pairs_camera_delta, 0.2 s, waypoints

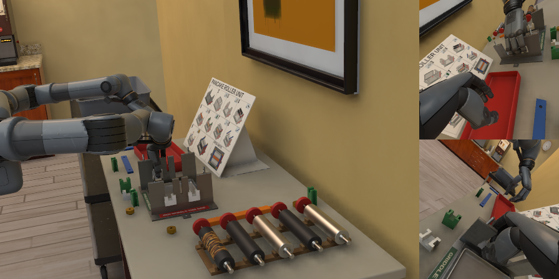R -174 106 1711, 7 93 35, -27 -32 91, 17, tips 16 31 123, 25 64 124, 6 65 124, -16 81 121. L -236 -14 1936, 8 95 29, -91 -5 41, 30, tips 17 -24 123, 26 -70 125, 6 -70 125, -15 -71 121. Base. Camera 666, -8 -95 -31

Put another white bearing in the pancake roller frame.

R: position x=-3 y=-42 z=-13 rotation rx=-0.1 ry=+0.0 rz=+0.0 grip=+20 thumb thumb_x=+0 thumb_y=-13 thumb_z=+0 index index_x=+1 index_y=+11 index_z=+0 middle middle_x=+0 middle_y=+11 middle_z=+0 ring ring_x=-1 ring_y=+10 ring_z=+0 | L: position x=+0 y=-2 z=+0 grip=-1 thumb thumb_x=+0 thumb_y=+0 thumb_z=+0 index index_x=+0 index_y=+0 index_z=+0 middle middle_x=+0 middle_y=+0 middle_z=+0 ring ring_x=+0 ring_y=+0 ring_z=+0 | base forward=+0 left=+0 turn_left=+0.0
